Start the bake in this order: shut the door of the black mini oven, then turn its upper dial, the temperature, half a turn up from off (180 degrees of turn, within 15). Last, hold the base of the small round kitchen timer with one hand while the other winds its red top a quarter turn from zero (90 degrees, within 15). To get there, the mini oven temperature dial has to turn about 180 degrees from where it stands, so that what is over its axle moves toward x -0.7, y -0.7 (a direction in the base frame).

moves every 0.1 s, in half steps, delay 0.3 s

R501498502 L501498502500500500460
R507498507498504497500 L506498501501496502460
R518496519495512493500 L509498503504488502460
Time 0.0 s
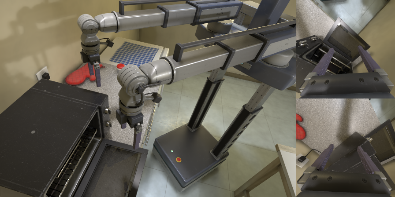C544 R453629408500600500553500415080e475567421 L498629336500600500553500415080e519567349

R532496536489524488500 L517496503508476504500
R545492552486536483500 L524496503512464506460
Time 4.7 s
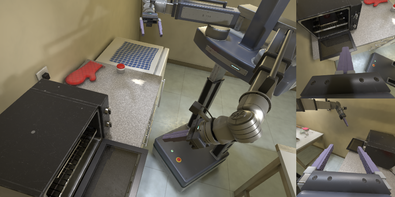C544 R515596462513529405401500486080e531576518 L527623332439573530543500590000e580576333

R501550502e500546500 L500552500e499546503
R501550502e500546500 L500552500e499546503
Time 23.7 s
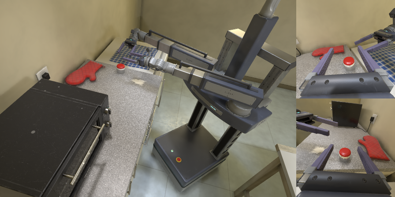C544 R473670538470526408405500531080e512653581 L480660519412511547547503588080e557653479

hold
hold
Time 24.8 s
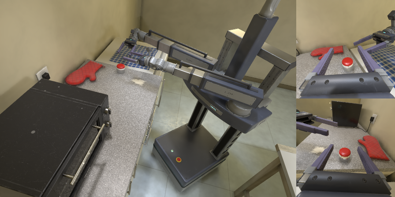C544 R473670539470526408405500531080e511653581 L480660520412511547547501588080e557653480

R502538499e502538499 L501538497e499538498
R502550499e502546499 L501550497e499546498
R501560497e501548497 L501560497e497548499
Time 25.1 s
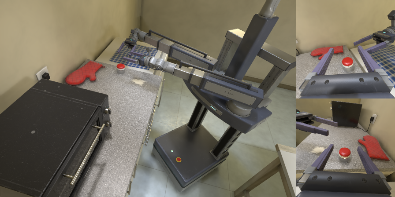C544 R473670539470526408405500531080e511654581 L480661520412511547547501588080e557654480

R501556497e501546497 L501558497e497546499
R499550498e502546499 L501552497e498546501
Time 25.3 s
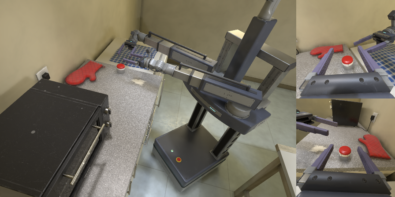C544 R473674539470526408405500531080e512658581 L480664520412511547547501588080e557658480

R500548500e500546500 L501548497e498546501
R502548499e502546499 L502548499e500546500
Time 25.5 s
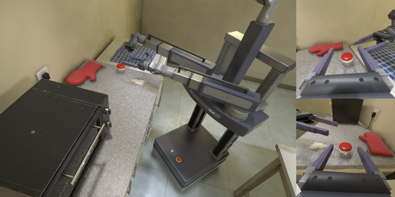C544 R473680539470527408405500531080e512663581 L480670520413512547547501588080e557663480

R501546497e502546499 L502546499e500546500
R501538497e503546501 L501538497e500546500
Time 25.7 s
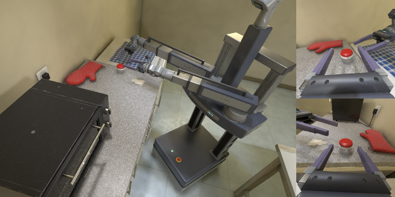C544 R473685539470527409405500531080e511668581 L480676520413512547547501588080e557668480

R501524497e501532502 L499524498e499532498
hold
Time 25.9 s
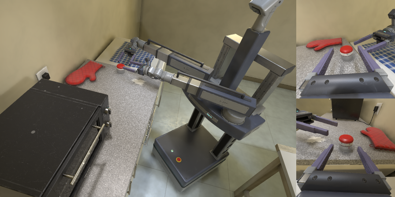C544 R473690539470527408405500531080e511673581 L480681520413512547547500588080e557673480

hold
hold
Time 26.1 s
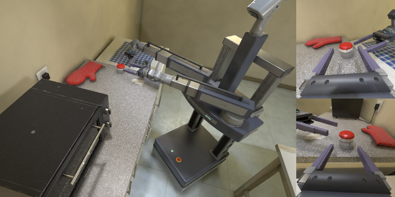C544 R473695539470526408405500531080e511678581 L480685520412511547547501588080e557678480

hold
R497498492 L496498501
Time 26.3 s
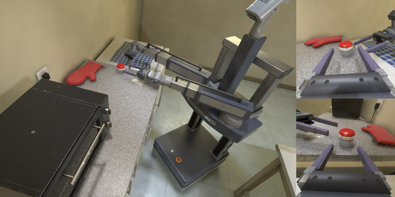C544 R473696539470526408405500531080e512680581 L480686520412511547547501588080e557680480

R495500486 L488500504
R491500477503498501500 L478502510501500497500
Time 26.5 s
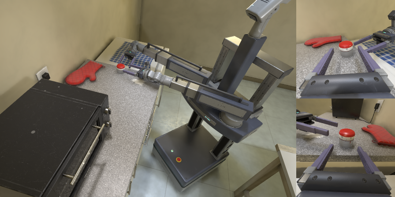C544 R473696539470526408405500531080e512679581 L480686520412511547547501588080e557679480

R488502469503496501500 L470504513
R486502461503496501500 L465504517501500497500
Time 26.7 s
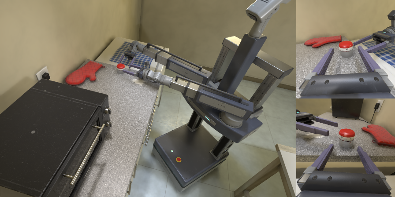C544 R472696538470526408405500531080e511679580 L479686520412511547547501588080e557679480

R486502459503496498500 L465504517499500498500
R489502459503494498500 L466502518499500498500
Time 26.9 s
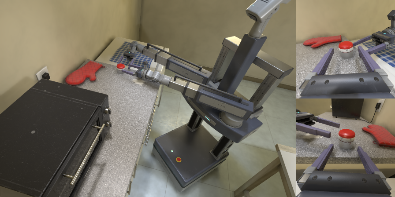C544 R471696535471526408405500530080e510679579 L477687522413511547547500588080e555679481

R491502462 L468502517499500498500
R492502471503496501500 L475502513
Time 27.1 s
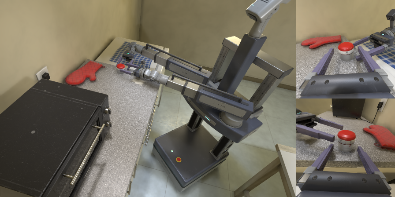C544 R470697531472527408404500529080e508679576 L473687524413512547547500588080e551679483

R495500479 L483500507499500498500
R499498488
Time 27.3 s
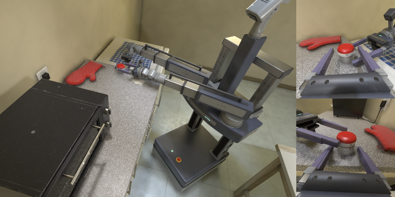C544 R469697527475528407404500526080e506679572 L469688526413513547547500588080e548679485

L497498499
hold
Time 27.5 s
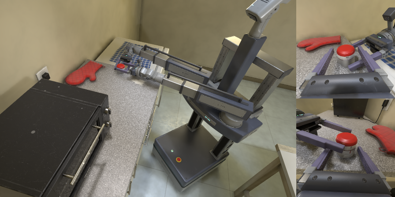C544 R468698525476529407403500525080e505679570 L467688527413514547547500588080e544679487

hold
hold
